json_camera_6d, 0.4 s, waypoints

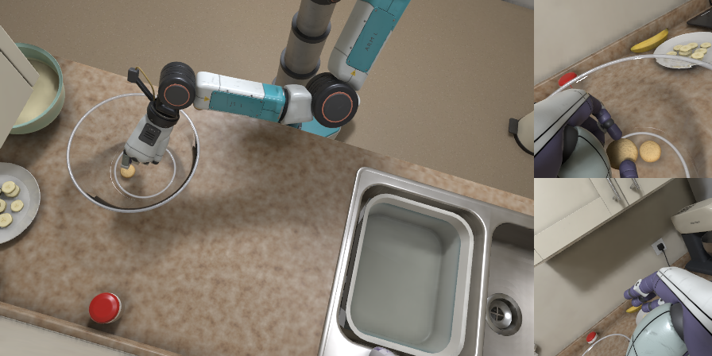R -346 -438 696, 43 90 9, -85 44 -29, 93, tips 15 -10 122, 21 103 119, 4 105 123, -13 105 119, -28 101 98. L -298 -61 896, -37 18 91, 39 -86 33, 9, tips 17 -26 105, 18 -68 105, 7 -33 75, -8 -29 68, -17 -31 60. Camera 950, 11 -32 -94
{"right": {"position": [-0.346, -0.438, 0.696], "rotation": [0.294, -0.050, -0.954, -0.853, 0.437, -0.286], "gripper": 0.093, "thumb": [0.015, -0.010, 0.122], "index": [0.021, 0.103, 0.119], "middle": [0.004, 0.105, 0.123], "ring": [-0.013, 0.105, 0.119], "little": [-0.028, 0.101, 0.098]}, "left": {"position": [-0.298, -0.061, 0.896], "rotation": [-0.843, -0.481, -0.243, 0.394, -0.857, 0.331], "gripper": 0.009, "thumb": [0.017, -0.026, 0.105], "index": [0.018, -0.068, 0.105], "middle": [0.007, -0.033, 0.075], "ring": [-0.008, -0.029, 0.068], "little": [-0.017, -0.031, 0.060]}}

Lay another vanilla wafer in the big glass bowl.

{"right": {"position": [-0.346, -0.437, 0.696], "rotation": [0.295, -0.050, -0.954, -0.853, 0.437, -0.286], "gripper": 0.093, "thumb": [0.015, -0.010, 0.122], "index": [0.021, 0.103, 0.119], "middle": [0.004, 0.105, 0.123], "ring": [-0.013, 0.105, 0.119], "little": [-0.028, 0.101, 0.098]}, "left": {"position": [-0.301, -0.051, 0.927], "rotation": [-0.860, -0.471, -0.195, 0.393, -0.857, 0.333], "gripper": 0.000, "thumb": [0.017, -0.028, 0.103], "index": [0.018, -0.064, 0.104], "middle": [0.007, -0.033, 0.078], "ring": [-0.008, -0.029, 0.068], "little": [-0.016, -0.031, 0.063]}}
